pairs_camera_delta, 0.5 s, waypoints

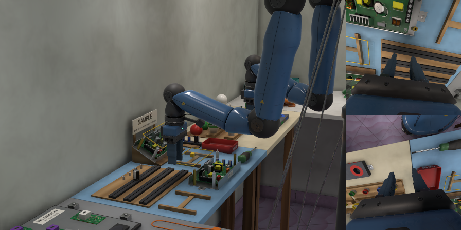R 326 11 2128, 1 97 24, -42 22 -88, 45. L 8 148 1754, 1 97 25, -43 23 -88, 36. Base. Camera 650, -1 -97 -24

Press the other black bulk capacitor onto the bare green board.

R: position x=+0 y=+0 z=+0 | L: position x=-126 y=+7 z=-23 rotation rx=-0.5 ry=+0.4 rz=+0.2 | base forward=+0 left=+0 turn_left=+0.0
